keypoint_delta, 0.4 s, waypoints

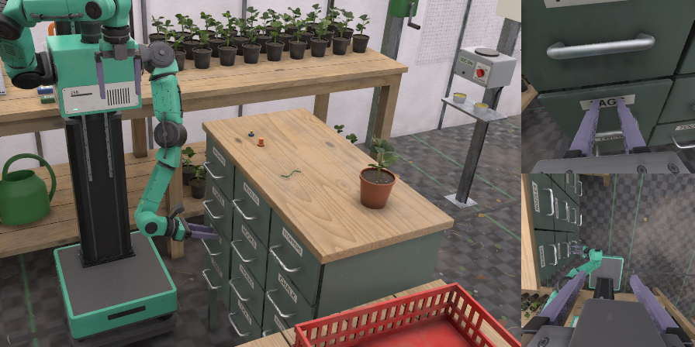R -337 532 1333, 0 100 0, -90 0 -44, 80. L -106 1097 1503, 86 36 36, 38 0 -92, 30. Camera 1669, 3 49 87, 100 -6 0

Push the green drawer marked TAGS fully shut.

R500500501500500499500500499 L512500505502498497499498505
